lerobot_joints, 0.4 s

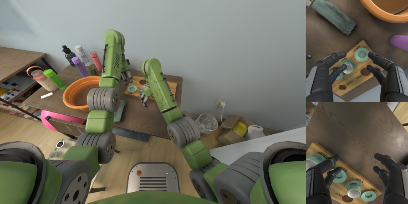R joints -26 7 81 29 111 158 17, 515 8 848, 1 0 -100, -49 87 -1, 85, tips 19 -51 146, 18 50 147, -18 50 147, -18 -50 146. L joints -1 41 55 20 111 158 -34, 646 186 914, 0 0 -100, 83 56 0, 52, tips 19 34 146, 18 -34 146, -18 -34 146, -18 34 146. Torso joints 546. Base. Head 0 53. Camera 108 1 1384, 60 0 -80, 0 -100 0
{"right_j1.pos": -25.6, "right_j2.pos": 6.6, "right_j3.pos": 81.4, "right_j4.pos": 28.8, "right_j5.pos": 111.0, "right_j6.pos": 157.9, "right_j7.pos": 17.1, "right_grip.pos": 68, "right_thumb_x.pos": 18.5, "right_thumb_y.pos": -50.9, "right_thumb_z.pos": 146.5, "right_index_x.pos": 18.4, "right_index_y.pos": 50.4, "right_index_z.pos": 146.8, "right_middle_x.pos": -18.4, "right_middle_y.pos": 50.5, "right_middle_z.pos": 146.6, "right_ring_x.pos": -18.4, "right_ring_y.pos": -50.5, "right_ring_z.pos": 146.5, "left_j1.pos": -1.2, "left_j2.pos": 41.5, "left_j3.pos": 55.4, "left_j4.pos": 20.0, "left_j5.pos": 111.0, "left_j6.pos": 158.3, "left_j7.pos": -34.1, "left_grip.pos": 41, "left_thumb_x.pos": 18.7, "left_thumb_y.pos": 33.8, "left_thumb_z.pos": 146.3, "left_index_x.pos": 18.4, "left_index_y.pos": -33.9, "left_index_z.pos": 146.4, "left_middle_x.pos": -18.4, "left_middle_y.pos": -34.2, "left_middle_z.pos": 146.5, "left_ring_x.pos": -18.4, "left_ring_y.pos": 33.7, "left_ring_z.pos": 146.4, "t1.pos": 546.2, "forward.pos": 0.0, "left.pos": 0.0, "turn_left.pos": 0.0, "pan.pos": 0.0, "tilt.pos": 53.2}

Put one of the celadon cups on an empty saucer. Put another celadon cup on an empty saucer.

{"right_j1.pos": -29.2, "right_j2.pos": 4.0, "right_j3.pos": 80.1, "right_j4.pos": 32.5, "right_j5.pos": 111.8, "right_j6.pos": 157.4, "right_j7.pos": 19.4, "right_grip.pos": 68, "right_thumb_x.pos": 18.5, "right_thumb_y.pos": -51.4, "right_thumb_z.pos": 146.4, "right_index_x.pos": 18.4, "right_index_y.pos": 50.8, "right_index_z.pos": 146.8, "right_middle_x.pos": -18.4, "right_middle_y.pos": 50.9, "right_middle_z.pos": 146.6, "right_ring_x.pos": -18.4, "right_ring_y.pos": -50.9, "right_ring_z.pos": 146.5, "left_j1.pos": 1.0, "left_j2.pos": 41.8, "left_j3.pos": 59.4, "left_j4.pos": 15.0, "left_j5.pos": 112.8, "left_j6.pos": 156.3, "left_j7.pos": -32.5, "left_grip.pos": 41, "left_thumb_x.pos": 18.7, "left_thumb_y.pos": 34.0, "left_thumb_z.pos": 146.4, "left_index_x.pos": 18.4, "left_index_y.pos": -34.2, "left_index_z.pos": 146.4, "left_middle_x.pos": -18.4, "left_middle_y.pos": -34.5, "left_middle_z.pos": 146.5, "left_ring_x.pos": -18.4, "left_ring_y.pos": 34.4, "left_ring_z.pos": 146.4, "t1.pos": 550.2, "forward.pos": 0.0, "left.pos": 0.0, "turn_left.pos": 0.0, "pan.pos": 0.0, "tilt.pos": 53.2}
